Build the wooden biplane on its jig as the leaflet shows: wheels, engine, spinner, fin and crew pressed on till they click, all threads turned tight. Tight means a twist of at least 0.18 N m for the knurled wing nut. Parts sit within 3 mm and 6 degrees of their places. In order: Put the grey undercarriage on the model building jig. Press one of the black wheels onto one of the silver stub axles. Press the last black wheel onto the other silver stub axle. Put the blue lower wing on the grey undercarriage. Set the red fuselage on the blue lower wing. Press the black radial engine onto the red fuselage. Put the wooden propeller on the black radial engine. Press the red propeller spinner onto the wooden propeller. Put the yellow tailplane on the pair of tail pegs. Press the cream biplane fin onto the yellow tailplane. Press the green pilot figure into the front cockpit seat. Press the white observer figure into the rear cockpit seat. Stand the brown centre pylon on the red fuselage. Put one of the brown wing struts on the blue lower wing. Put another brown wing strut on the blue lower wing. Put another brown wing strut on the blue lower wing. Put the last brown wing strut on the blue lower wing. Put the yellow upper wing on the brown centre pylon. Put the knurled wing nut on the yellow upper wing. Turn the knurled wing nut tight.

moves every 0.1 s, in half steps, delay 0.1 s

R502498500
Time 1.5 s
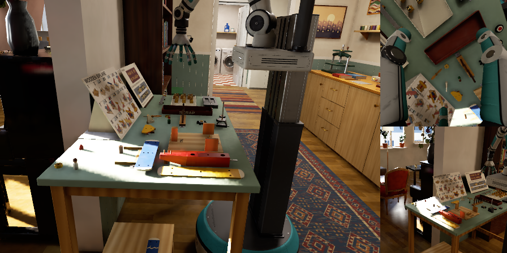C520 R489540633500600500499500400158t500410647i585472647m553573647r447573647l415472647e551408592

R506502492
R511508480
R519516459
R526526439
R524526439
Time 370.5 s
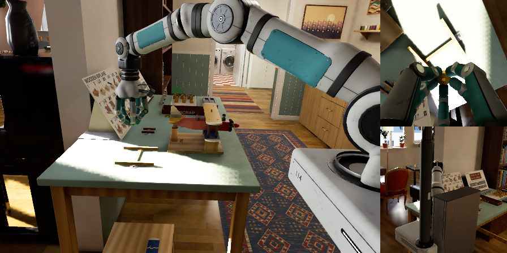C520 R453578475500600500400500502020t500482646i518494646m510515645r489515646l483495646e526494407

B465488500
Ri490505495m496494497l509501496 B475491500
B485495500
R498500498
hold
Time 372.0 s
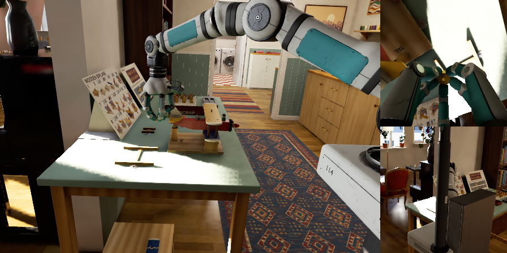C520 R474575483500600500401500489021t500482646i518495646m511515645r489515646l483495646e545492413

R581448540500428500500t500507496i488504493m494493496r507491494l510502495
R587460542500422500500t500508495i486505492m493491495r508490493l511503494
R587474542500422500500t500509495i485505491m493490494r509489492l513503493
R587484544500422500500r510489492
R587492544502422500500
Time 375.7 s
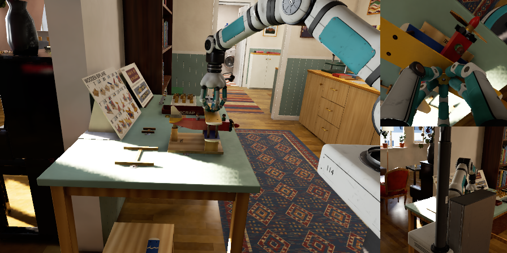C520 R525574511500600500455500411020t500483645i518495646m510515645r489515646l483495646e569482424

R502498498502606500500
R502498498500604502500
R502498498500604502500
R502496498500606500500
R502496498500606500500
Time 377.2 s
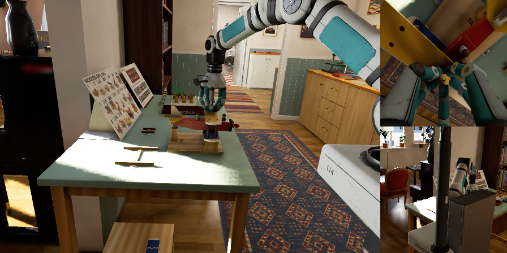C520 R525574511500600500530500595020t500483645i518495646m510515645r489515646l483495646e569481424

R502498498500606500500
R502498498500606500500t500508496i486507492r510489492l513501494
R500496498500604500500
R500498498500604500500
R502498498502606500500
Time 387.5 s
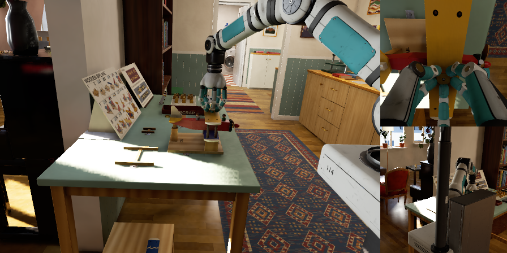C520 R525575511500600500559500420024t500480647i519495646m512516647r489516646l480494646e569482424

Rt500498499m501502499r499502499
Ri502499500r499501500
Rt500498501i501499501l499500501
R502498498500498500500i501499501m501501501r499501501
R502498498500468500500i501499501l499500501
R502498498500432500500i501500501r499501501
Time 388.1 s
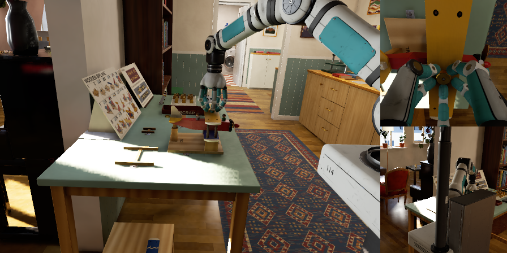C520 R525574511500600500562500422029t500477647i521493646m513519646r487518646l478493646e569482424

R502498498500408500500
R502498498500398500500
R500498498500396500500r500501500
R500498498500396500500
R502496498500394502500
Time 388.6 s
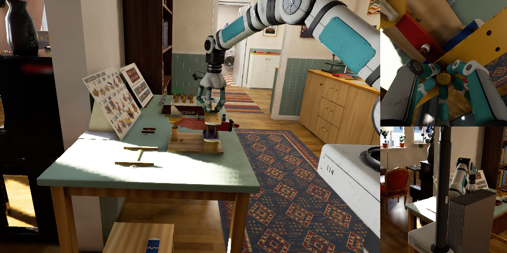C520 R525575511501600500600499499031t500477647i522493647m514519647r486519647l478493646e569482424

R504496498500394502500
R502498498500394500500
R502498498500396500500
R502498498500396500500
R502496498500394500500
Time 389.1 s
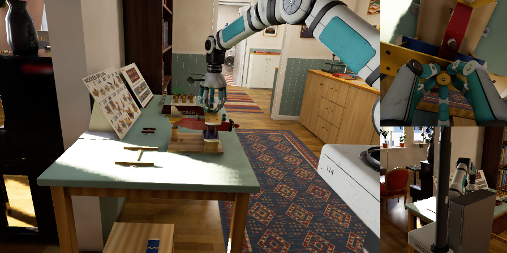C520 R525575511500600500555500584031t500477647i522493647m514519647r486519646l478493646e569482424

R500498498500394500500
R500498498500396500500
R502498498500396500500
R502498498500394500500
R502498498500394500500
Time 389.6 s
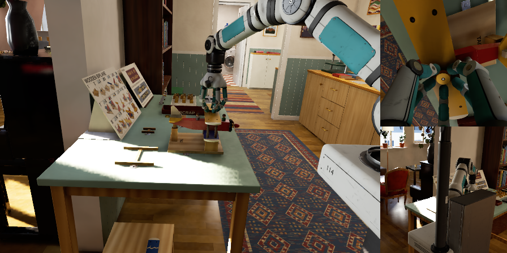C520 R525575511500600500460500591031t500477647i522493647m514519647r486519646l478493646e569482424

R502498496500396500500
R502496496502396500500
R502496498502394500500
R502498498500394500500
R502498498500396500500
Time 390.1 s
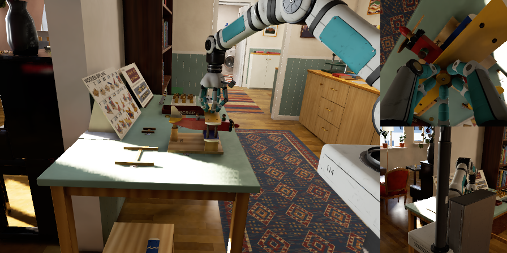C520 R525574511500600500401500516031t500477647i522493647m514519647r486519646l478493646e569481424

R502498498500396500500
R502496498500394500500
R502498498500394500500
R502498498502396500500
R502498498502396500500
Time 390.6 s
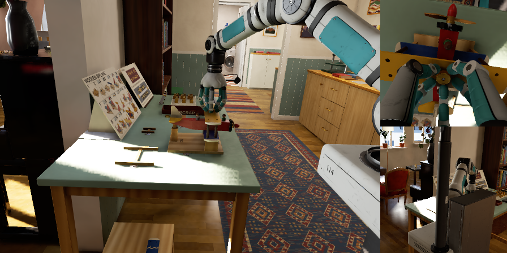C520 R525575511500600500433500426031t500477647i522493647m514519647r486519646l478493646e569482424

R500496498500394500500
R500496498500396500500
R502498498500402500500
R502498498500424500500t500504500i497501500m498497500r502498500l502500501
R502498498500462500500t500506500i495501500m497496500r503496500l504501501
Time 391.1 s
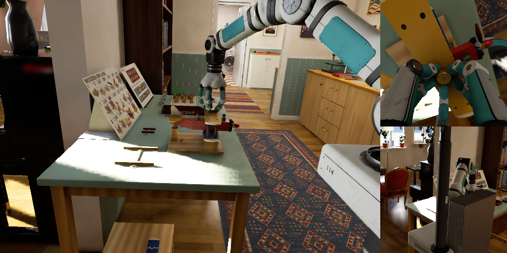C520 R525574511500600500521500402031t500477647i522493647m514519647r486519646l478493646e569482424

Ri495502500m497496500
Rt500501499i498500499m499499499r500499499l502501499
Rt500504497i495502497m497495497r503496497l505502497
Rt500507496i491503495m494492495r506492495l509503495
Rt500510495i488504493m492489493r508489493l512504493
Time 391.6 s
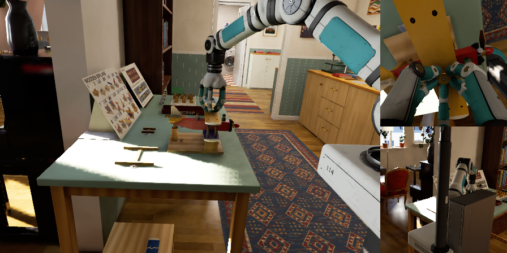C520 R525575511500600500530500405022t500481646i518494646m511515646r489516646l482495646e569482424

Rt500507496i491503495m494492495r506492495l509502495
R502496498502518500500t500506497r505493496l508502496
R502496498502554500500m495493496
R502496498500584500500
R502496498500598502500
R502496498500604502500t500509496i489505494m493491494r506490494l511503494
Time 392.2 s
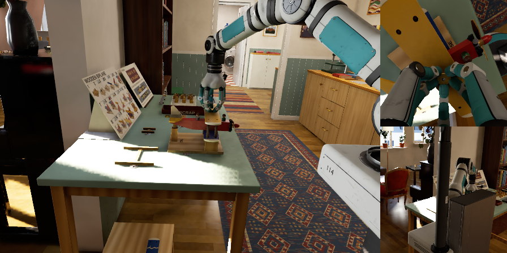C520 R525575511500600500494500400021t500482646i517494646m511514646r489516646l483495646e569482424

R502496498500606500500t500510495i488505493m492490493r507489493l512503493
R502496498500606500500i488506493m492489493
R500496498500604500500
R502496498500604500500
R502496498500606500500
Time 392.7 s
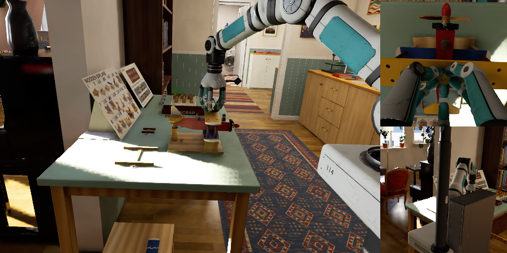C520 R525575511500600500414500450020t500482646i517494646m511514646r489515645l483495645e569482424

R502496498500606500500
R502496498500606500500
R502496498500606500500
R502496498500604502500
R502496498502604502500
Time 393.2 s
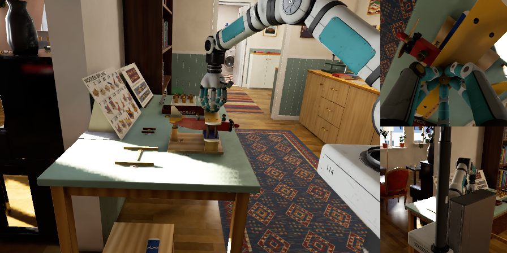C520 R525575511500600500411500546020t500482646i517494646m511514646r489515645l483495645e569482424

R502496498500606500500
R500496498500606500500l512502494
R502496498500606500500
R502496498500604500500
R502496498500604500500
